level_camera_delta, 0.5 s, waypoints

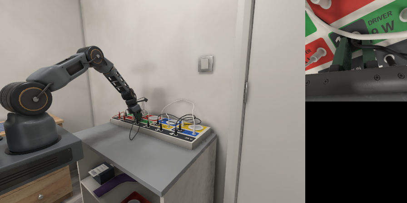R -112 296 979, 30 93 21, 56 0 -83, 21. Base. Camera 1140, -1 18 98, 100 3 0

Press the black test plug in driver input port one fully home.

R489461491500500500501
